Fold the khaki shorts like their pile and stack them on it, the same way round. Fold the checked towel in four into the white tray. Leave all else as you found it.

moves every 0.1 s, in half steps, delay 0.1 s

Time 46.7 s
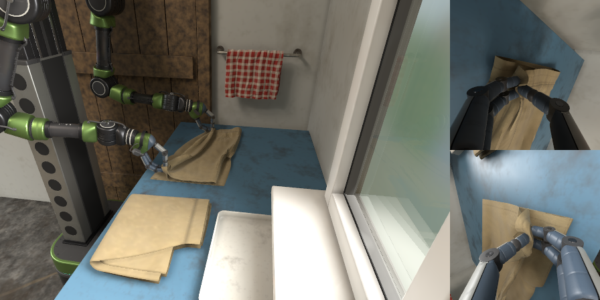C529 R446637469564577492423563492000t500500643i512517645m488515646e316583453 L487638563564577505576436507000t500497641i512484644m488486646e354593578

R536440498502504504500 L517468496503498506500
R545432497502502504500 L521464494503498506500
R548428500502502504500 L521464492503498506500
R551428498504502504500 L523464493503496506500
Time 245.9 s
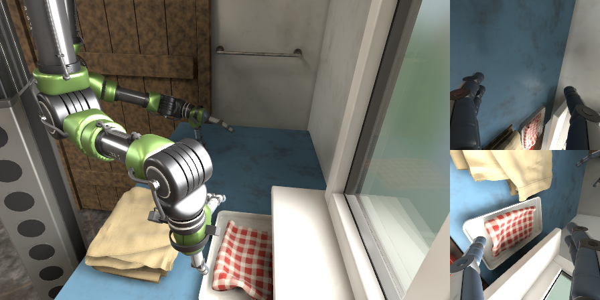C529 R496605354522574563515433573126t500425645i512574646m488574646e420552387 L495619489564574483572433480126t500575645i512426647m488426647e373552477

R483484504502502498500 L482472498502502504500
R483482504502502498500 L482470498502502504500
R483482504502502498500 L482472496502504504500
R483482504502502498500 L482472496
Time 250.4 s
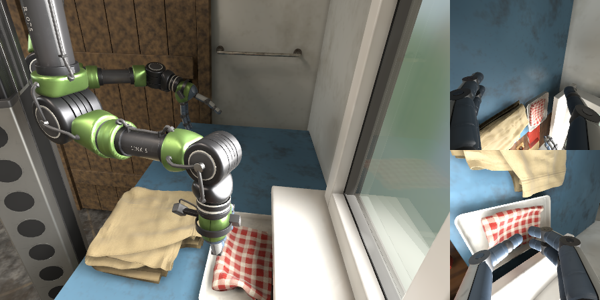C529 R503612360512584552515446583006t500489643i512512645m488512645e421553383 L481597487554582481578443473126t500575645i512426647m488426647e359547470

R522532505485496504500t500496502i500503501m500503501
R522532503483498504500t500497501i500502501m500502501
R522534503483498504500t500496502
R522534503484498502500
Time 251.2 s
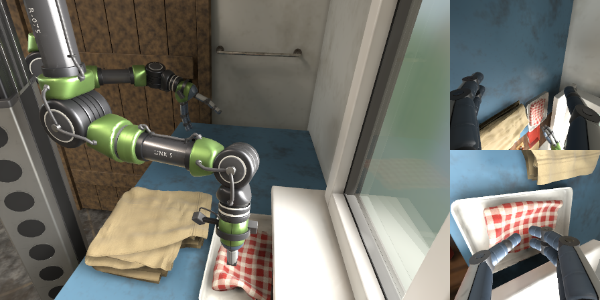C529 R510623361507592538514462591013t500485646i512515646m488514646e427553380 L481597487554582481578443473126t500575645i512426647m488426647e358547470

R514536502483498504500
R512536503483498504500
R508538503485498504500
R506538501486498502500
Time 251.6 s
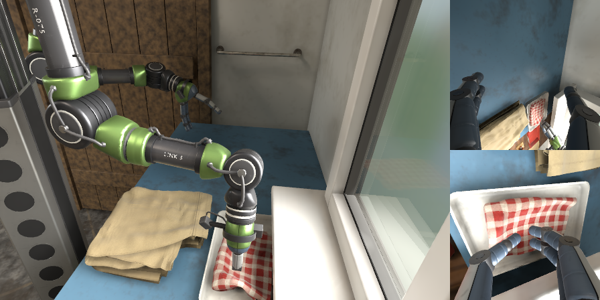C529 R513629361504596529513470595013t500485646i512515646m488514646e430553379 L481597487554582481578443473126t500575645i512426647m488426647e358547470

R504540500488498501500
R500538498490498501500
R500536498492498501500
R498530498494500501500
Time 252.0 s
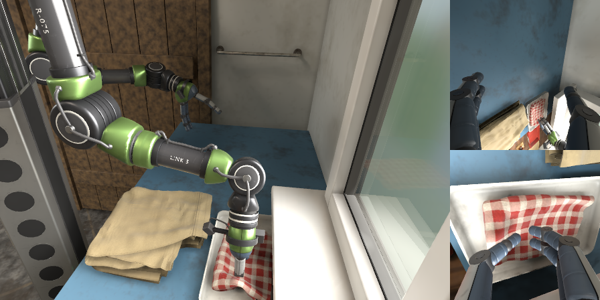C529 R514636361503597523512477596013t500485646i512515646m488514646e432553379 L481597487554582481578443473126t500575645i512426647m488426647e358547470

R498524498494500499500
R498518498
R498512498
R499510494
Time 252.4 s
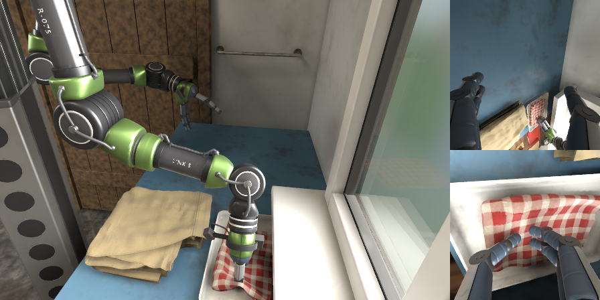C529 R514640360503598520512480597013t500485646i512515646m488514646e434553379 L481597487554582481578443473126t500575645i512426647m488426647e358547470

R497508488
R494508479
R495504475
R493502473
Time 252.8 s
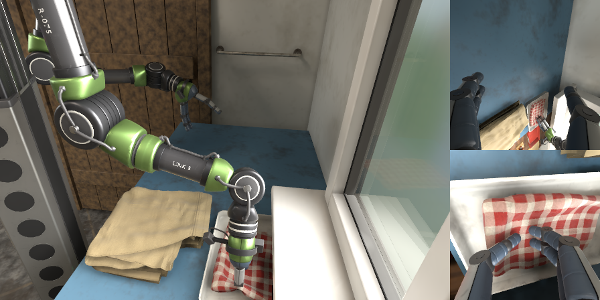C529 R514641358503598520512480597013t500485646i512515646m488514646e435553378 L481597487554582481578443473126t500575645i512426647m488426647e358547470

R493500471
R494500469
R494500469
R494500469
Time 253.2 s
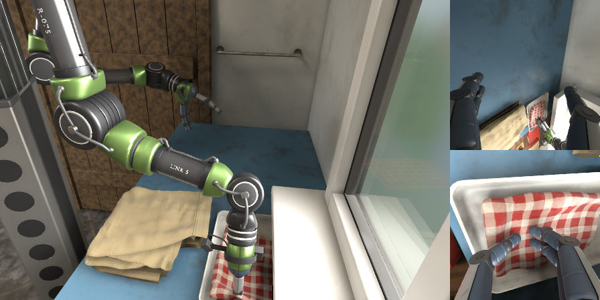C529 R513642354503598520512480597013t500485646i512515646m488514646e435553378 L481597487554582481578443473126t500575645i512426647m488426647e358547470

R495500469
R495498469
R495498471
R495498471t500499500
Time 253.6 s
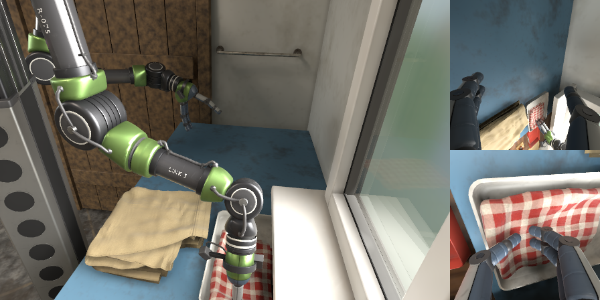C529 R512642349503598520512480597013t500485645i512515646m488514646e435553377 L481597487554582481578443473126t500575645i512426647m488426647e358547470

R495496473
R495494475
R496490479
R496482483
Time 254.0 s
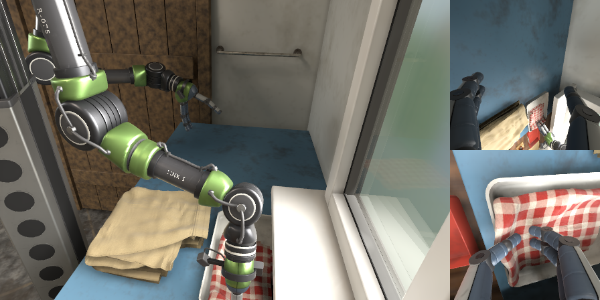C529 R512641345503598520512480597012t500485645i512515646m488514646e436553377 L481597487554582481578443473126t500575645i512426647m488426647e358547470

R497474488
R497462492
R498456496
R496464500
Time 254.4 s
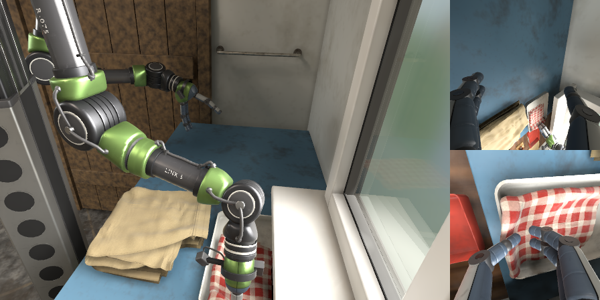C529 R512637343503598520512480597013t500484645i512515646m488514646e435553377 L481597487554582481578443473126t500575645i512426647m488426647e358547470

R498478502
hold
hold
hold
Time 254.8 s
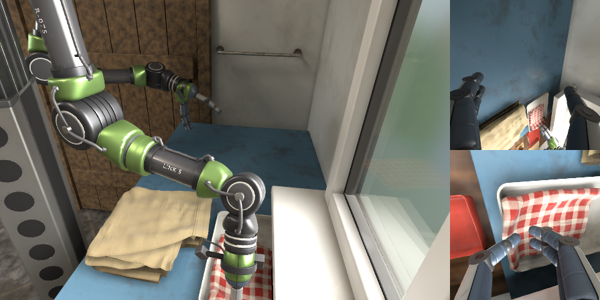C529 R511634343503598520512480597013t500484645i512515646m488514646e434553377 L481597487554582481578443473126t500575645i512426647m488426647e358547470

R500498504
R499498508
R500498518498500500500
R501498526
R502500534498500502500
